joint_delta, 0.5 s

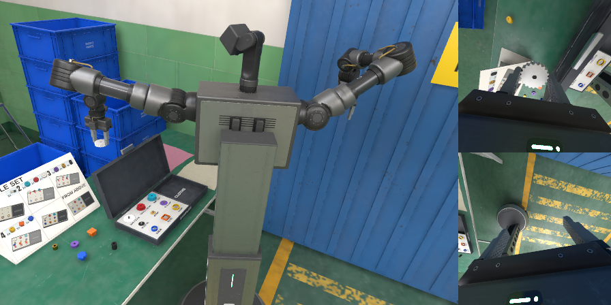R joints -12 126 12 120 -69 29 133, 374 -493 1299, 0 0 -100, -1 -100 0, 110. L joints 18 106 -39 109 -66 7 -95, 286 636 1132, 0 1 -100, -31 -95 -1, 54. Torso joints 933. Base. Camera -997 122 1845, 87 -6 -50, -3 -100 8

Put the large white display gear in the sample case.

R500500500499500500499500 L593643242673681460497490 B500500500
